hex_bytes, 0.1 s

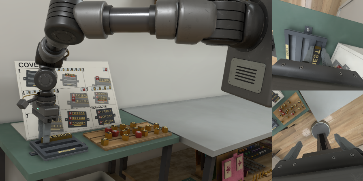R 340 -21 1030, 0 100 0, 93 0 37, 110. L -278 398 931, 0 100 0, -64 0 77, 27. Camera 430, 2 21 98, 100 -10 0

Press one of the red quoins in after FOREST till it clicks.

8008008008008008000007CA7F679F8018017F2C14
